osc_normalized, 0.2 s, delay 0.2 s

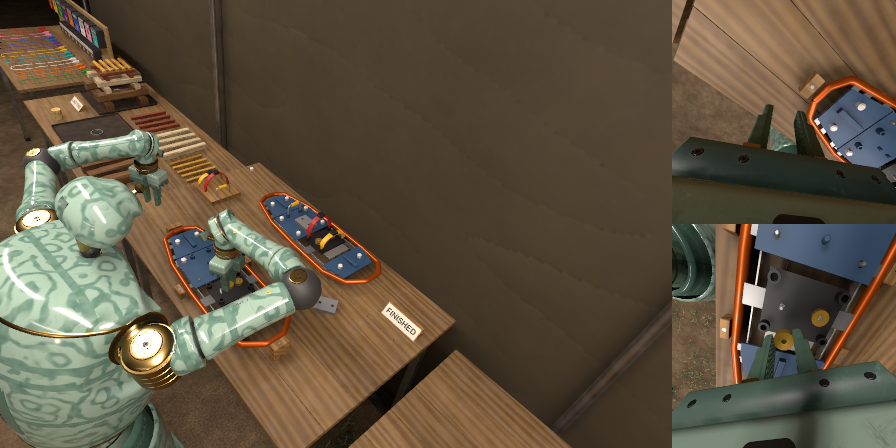R 422 -61 915, -1 -1 -100, 93 36 -1, 24. L 453 370 953, 0 1 -100, 34 -94 -1, 29. Base. Camera -77 -744 1829, 64 45 -62, 65 -75 12

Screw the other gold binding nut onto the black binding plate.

[-0.009, 0.025, -0.016, 0.007, -0.009, 0.039, 1.00, 0.000, 0.000, 0.000, 0.000, 0.000, 0.000, 0.47, 0.000, 0.000, 0.000]
